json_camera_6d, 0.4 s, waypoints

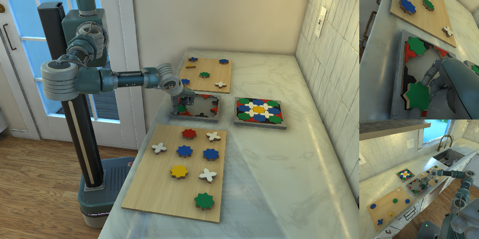R 4 -36 1085, 2 82 57, 54 -49 69, 25, tips 16 19 107, 16 75 108, 6 45 63, -10 42 56, -22 41 51. Base. Camera 610, -1 -82 -57
{"arm": {"position": [0.004, -0.036, 1.085], "rotation": [-0.843, -0.294, 0.451, 0.538, -0.486, 0.688], "gripper": 0.025, "thumb": [0.016, 0.019, 0.107], "index": [0.016, 0.075, 0.108], "middle": [0.006, 0.045, 0.063], "ring": [-0.010, 0.042, 0.056], "little": [-0.022, 0.041, 0.051]}, "base": [0.000, 0.000, 0.000]}

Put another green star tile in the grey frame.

{"arm": {"position": [0.004, -0.031, 1.088], "rotation": [-0.843, -0.293, 0.451, 0.538, -0.486, 0.689], "gripper": 0.024, "thumb": [0.016, 0.019, 0.107], "index": [0.016, 0.074, 0.108], "middle": [0.006, 0.045, 0.063], "ring": [-0.010, 0.042, 0.056], "little": [-0.022, 0.042, 0.051]}, "base": [0.000, 0.000, 0.000]}
